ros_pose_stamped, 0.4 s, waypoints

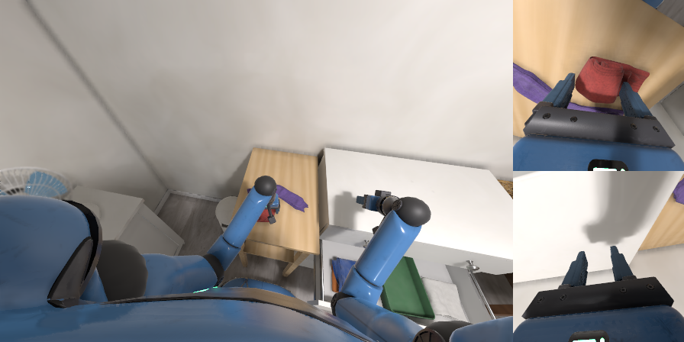R 507 -342 456, 59 0 -81, 1 100 0, 44. L 446 38 339, 8 -5 -100, -22 97 -6, 82. Base. Head 11 52. Camera 104 15 1054, 61 12 -78, 20 -98 0
right_pose: {position: {x: 0.5072, y: -0.3425, z: 0.4563}, orientation: {x: 0.004, y: 0.951, z: -0.001, w: 0.308}}
right_gripper: {position: 0.0435}
left_pose: {position: {x: 0.4457, y: 0.0380, z: 0.3388}, orientation: {x: -0.110, y: 0.993, z: -0.027, w: 0.038}}
left_gripper: {position: 0.0823}
base: {forward: 0.0000, left: 0.0000, turn_left: 0.000}
head: {pan: 0.200, tilt: 0.900}

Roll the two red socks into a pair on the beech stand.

right_pose: {position: {x: 0.5071, y: -0.3425, z: 0.4563}, orientation: {x: 0.004, y: 0.951, z: -0.001, w: 0.308}}
left_pose: {position: {x: 0.4459, y: 0.0381, z: 0.3380}, orientation: {x: -0.109, y: 0.993, z: -0.011, w: 0.036}}
base: {forward: -0.0001, left: 0.0000, turn_left: 0.000}
